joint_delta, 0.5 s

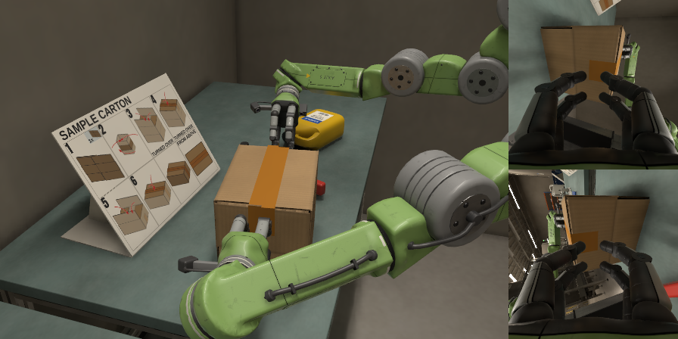R joints 21 18 55 14 122 -140 133, 568 -147 166, -2 94 -33, 1 -33 -94, 20, tips 18 -18 146, 18 18 147, -18 18 147, -18 -18 147. L joints 31 32 42 8 129 -154 136, 563 245 166, 0 -94 -33, 1 -33 94, 19, tips 18 18 146, 18 -18 147, -18 -18 147, -18 18 147. Torso joints 657. Base. Camera 452 887 651, 15 -87 -47, -99 -17 -1

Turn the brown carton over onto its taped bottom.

R468534362502494585372501t500500500i500500500m500500500r500500500 L472501368547477593381501t500500500i500499500m500500500r500500500
